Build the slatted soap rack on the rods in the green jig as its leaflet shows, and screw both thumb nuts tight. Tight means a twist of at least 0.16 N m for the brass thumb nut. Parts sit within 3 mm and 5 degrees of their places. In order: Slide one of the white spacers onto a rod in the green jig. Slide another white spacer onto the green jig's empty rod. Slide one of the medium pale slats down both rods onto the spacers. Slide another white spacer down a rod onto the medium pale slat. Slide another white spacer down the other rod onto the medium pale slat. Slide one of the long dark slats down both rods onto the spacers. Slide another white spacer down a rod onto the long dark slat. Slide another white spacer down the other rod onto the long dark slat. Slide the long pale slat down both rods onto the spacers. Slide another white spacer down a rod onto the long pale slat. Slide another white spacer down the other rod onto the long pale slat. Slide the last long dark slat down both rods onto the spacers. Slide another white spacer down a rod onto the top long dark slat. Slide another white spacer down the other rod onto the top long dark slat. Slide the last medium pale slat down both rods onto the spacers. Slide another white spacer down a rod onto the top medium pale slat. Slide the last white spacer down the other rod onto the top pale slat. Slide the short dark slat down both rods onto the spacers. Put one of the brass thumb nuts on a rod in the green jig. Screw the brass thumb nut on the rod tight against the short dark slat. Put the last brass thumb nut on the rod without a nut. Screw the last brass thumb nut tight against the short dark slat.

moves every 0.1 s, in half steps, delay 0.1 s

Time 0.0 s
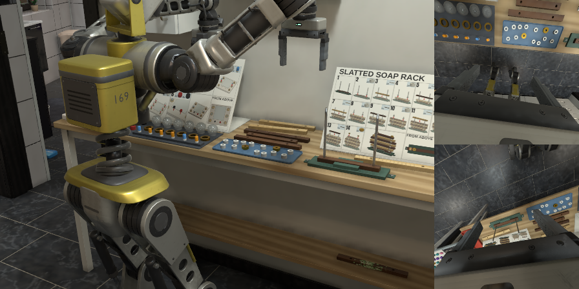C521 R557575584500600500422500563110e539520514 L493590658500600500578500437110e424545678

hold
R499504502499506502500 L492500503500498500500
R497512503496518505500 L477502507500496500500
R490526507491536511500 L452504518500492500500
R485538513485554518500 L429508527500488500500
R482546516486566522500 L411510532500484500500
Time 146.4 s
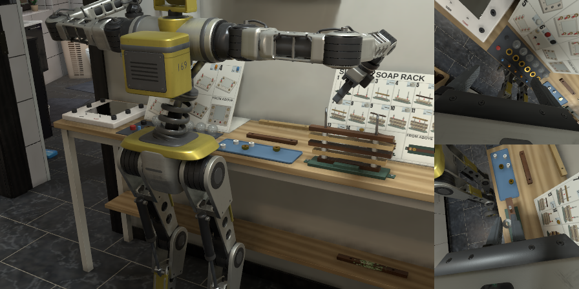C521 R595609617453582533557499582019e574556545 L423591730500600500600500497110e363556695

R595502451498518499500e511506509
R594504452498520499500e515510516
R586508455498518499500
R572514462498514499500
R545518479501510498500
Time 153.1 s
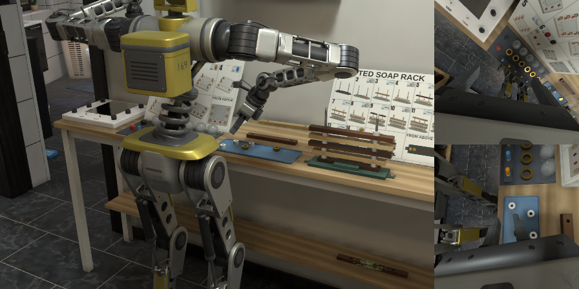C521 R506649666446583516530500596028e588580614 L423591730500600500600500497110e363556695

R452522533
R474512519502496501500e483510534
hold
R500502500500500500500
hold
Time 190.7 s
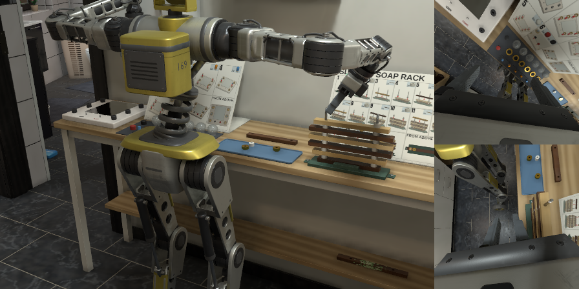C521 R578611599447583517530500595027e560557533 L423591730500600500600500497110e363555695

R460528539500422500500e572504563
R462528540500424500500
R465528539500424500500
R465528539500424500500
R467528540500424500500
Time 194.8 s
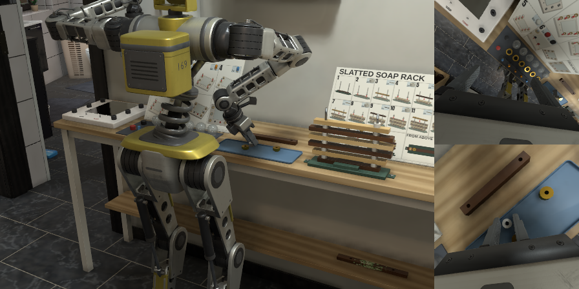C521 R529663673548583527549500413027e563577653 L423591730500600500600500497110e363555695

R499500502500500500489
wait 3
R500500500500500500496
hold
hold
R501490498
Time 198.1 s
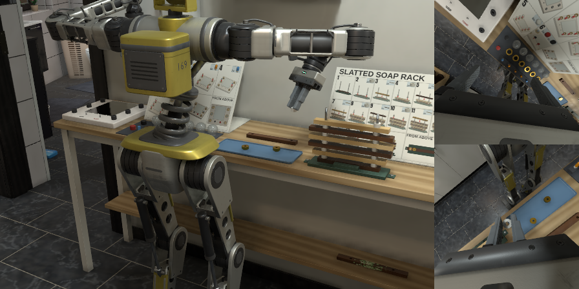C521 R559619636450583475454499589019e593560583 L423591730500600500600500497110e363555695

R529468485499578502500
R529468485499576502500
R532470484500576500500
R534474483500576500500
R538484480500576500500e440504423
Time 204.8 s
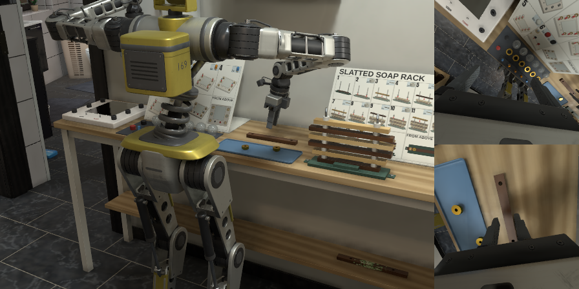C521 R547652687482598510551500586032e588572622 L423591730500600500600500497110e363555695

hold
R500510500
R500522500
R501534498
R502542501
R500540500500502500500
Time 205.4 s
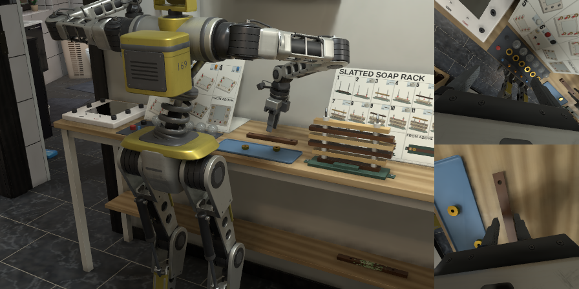C521 R547658687482598510551500586032e586575623 L423591730500600500600500497110e363555695

R500532500
R500522500
R500512500
R500504500
hold
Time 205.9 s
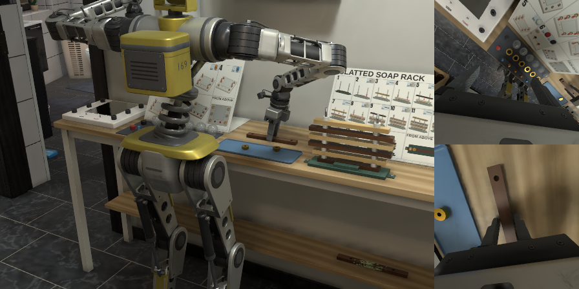C521 R547665687482598510552500586032e585578623 L423591730500600500600500497110e363555695

R500500500502500501480
hold
R500500500500500500500
hold
hold
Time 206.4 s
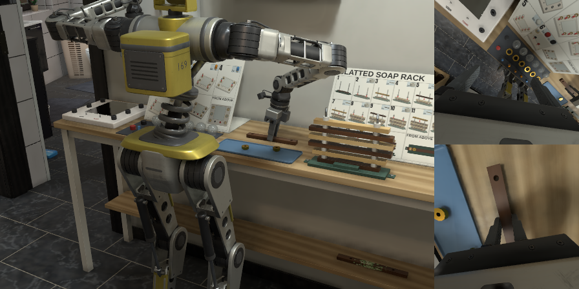C521 R547665687482598511552500586023e585578623 L423591730500600500600500497110e363555695

hold
R500488500e504486502
R503472497
R515456482
R526444466
R543440449
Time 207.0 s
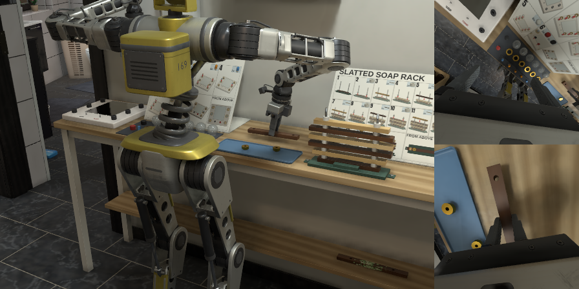C521 R550656683482598511552499586023e589573618 L423591730500600500600500497110e363555695

R552442438
R555444432
R555442431
R555442431
R555444432
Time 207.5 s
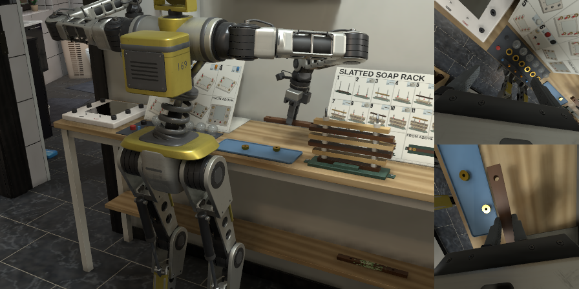C521 R565640665482598512552499586023e593564592 L423591730500600500600500497110e363555695

R556444433
R557442431
R557442431
R555442431
R555442431
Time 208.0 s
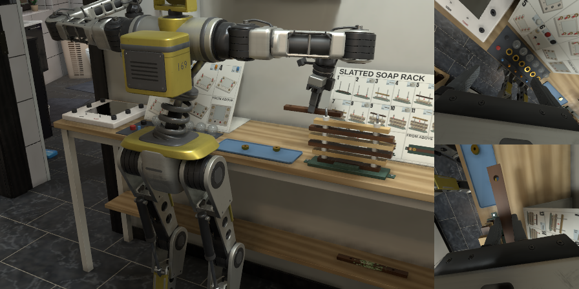C521 R580624646482598511552499586023e588559568 L423591730500600500600500497110e363555695

R555444432
R548448427
R538450421e462504439
R524456412e454512437
R513460407e448514435
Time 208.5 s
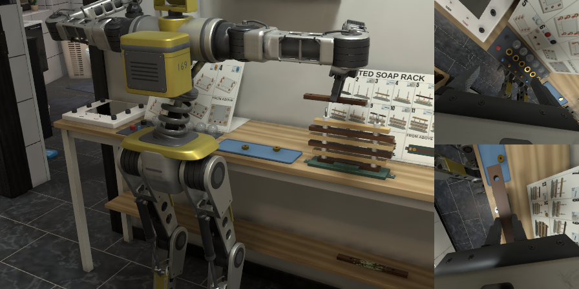C521 R591609624482598511552499586023e578560550 L423591730500600500600500497110e363556695

R507462407e446512440
R504466409e445512447
R503474429e459512464
R503484455
R503492479
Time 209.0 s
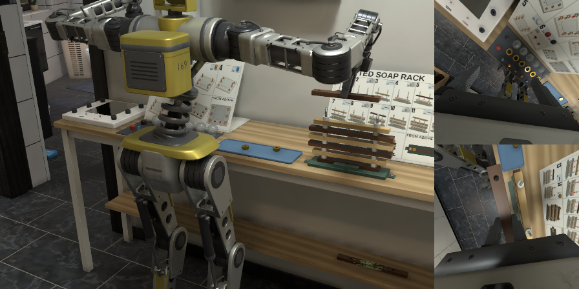C521 R592601604482598512552499586023e566562538 L423591730500600500600500497110e363555695

hold
hold
hold
hold
R510516516
R520532533
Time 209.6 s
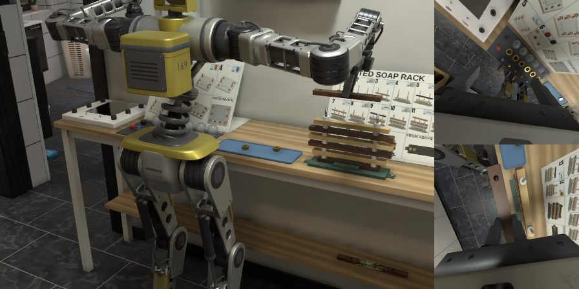C521 R593601603482598511552500586023e565563537 L423591730500600500600500497110e363556695

R526540545
R528542550
R524538544
R518532532
R511522518
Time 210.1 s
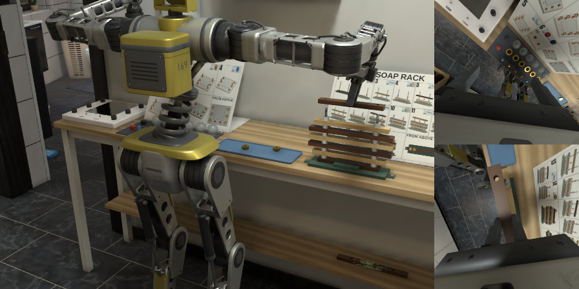C521 R600613615482598511552500586023e575560546 L423591730500600500600500497110e363556695

R507514510
R503512503
R499512502
R498512499
R500512500
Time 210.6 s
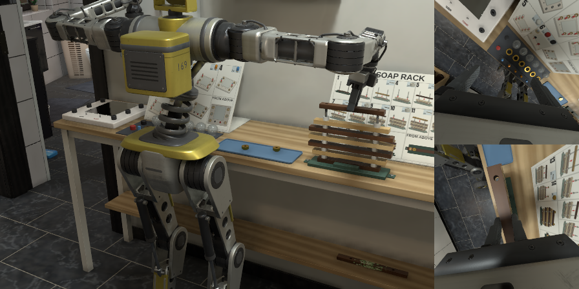C521 R601617617482598511552500586023e576560547 L423591730500600500600500497110e363556695

R500508500
hold
hold
R501512498
R500526500
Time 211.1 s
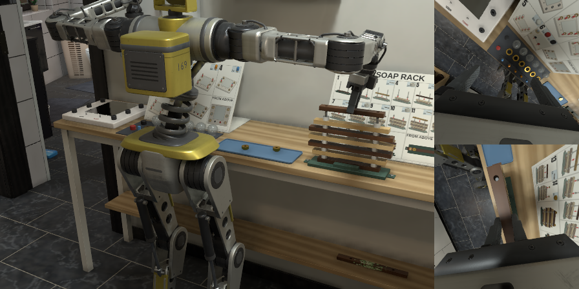C521 R601618617482598511552500586023e576560547 L423591730500600500600500497110e363556695

R500526500
R500518500
R500508500
R500502500
hold
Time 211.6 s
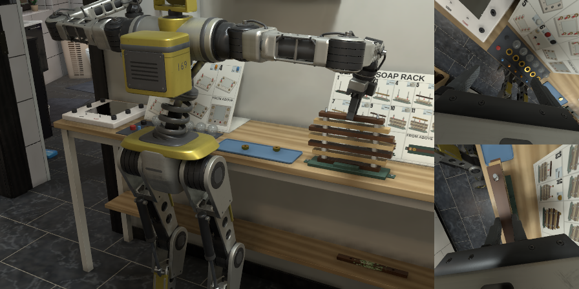C521 R601623616482598511552500586023e576559548 L423591730500600500600500497110e363556695

hold
R500500500500500500514
R500500500500500500509
hold
hold
R500494500
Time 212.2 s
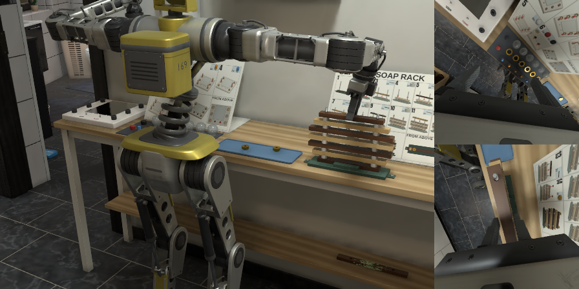C521 R601623616482598511552500586032e576559548 L423591730500600500600500497110e363556695

R500486500
R499476506498494499500
R497470512498480499500
R496474524501462498504
R494488537499444497500
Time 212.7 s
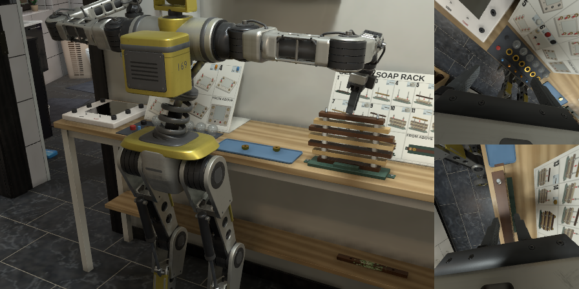C521 R600617618482598509542500591032e577559549 L423591730500600500600500497110e363556695

R494496543499434497500
R493500545499430497500
R492500547500428496500
R492500547500426496500
R489504543502428496500
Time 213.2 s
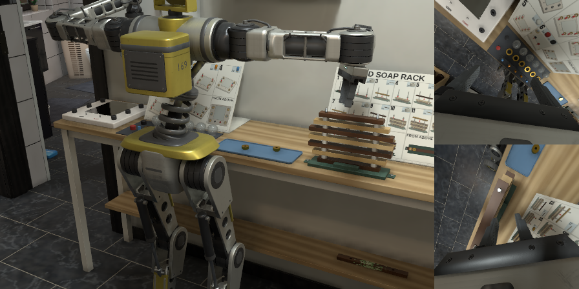C521 R598616631483599496479500598036e586558562 L423591730500600500600500497110e363556695

R484512536501428498500e517496540
R477518527501428498500e513494534
R470524522503426497500e509496524 Le498498499
R464528517503426497500
R462528516503428497500
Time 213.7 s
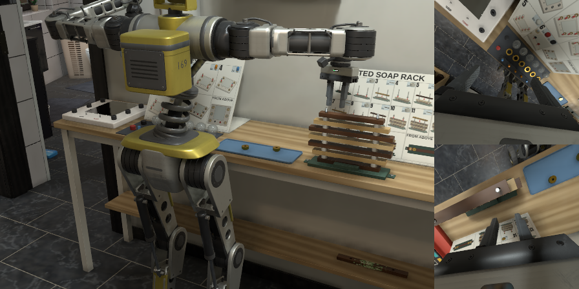C521 R592621639492599489421500561036e590558573 L423591730500600500600500497110e363555695

R463528514504428500500
R464528517504428502500
R464528517503426499500
R464528517504426500500e507500523
R462530516504428502500
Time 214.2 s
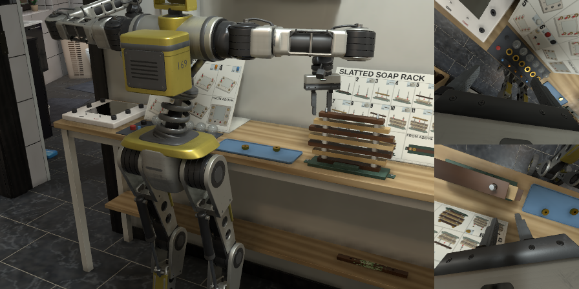C521 R582629643501599489400500495036e592560579 L423591730500600500600500497110e363555695

R463528518504428502500
R461530518504428502500
R461528518504428502500
R461528518503426503500
R461528518503426503500
